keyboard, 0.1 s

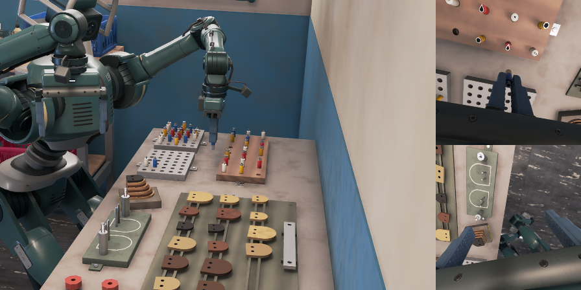R -283 393 1174, 0 100 0, -96 0 -28, 110. L 10 536 1576, 0 100 1, -11 1 -99, 10. Base. Camera 640, 1 33 94, 100 -4 0

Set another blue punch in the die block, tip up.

L> a22 s7 x3
